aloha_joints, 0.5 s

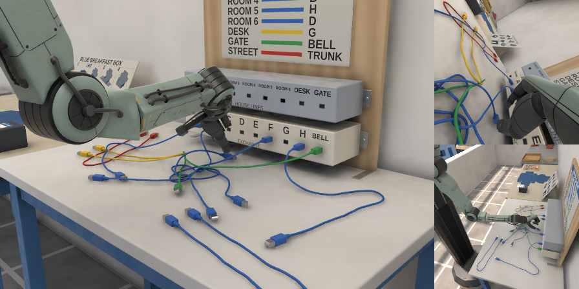R joints -18 17 77 42 -47 -83, 675 311 56, 52 15 -84, 17 95 27, 15, tips 20 32 149, 21 80 150, 8 52 90, -13 48 79. Torso joints 757. Base. Camera 50 -609 366, 53 80 -27, 83 -56 -2
[-0.320, 0.291, 1.336, 0.730, -0.819, -1.457, 0.13, 0.020, 0.032, 0.149, 0.021, 0.080, 0.150, 0.008, 0.052, 0.090, -0.013, 0.048, 0.079, 0.757, 0.000, 0.000, 0.000]

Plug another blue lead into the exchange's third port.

[-0.325, 0.353, 1.169, 0.774, -0.749, -1.554, 0.13, 0.020, 0.032, 0.149, 0.021, 0.081, 0.150, 0.008, 0.052, 0.089, -0.013, 0.049, 0.079, 0.757, 0.000, 0.000, 0.000]
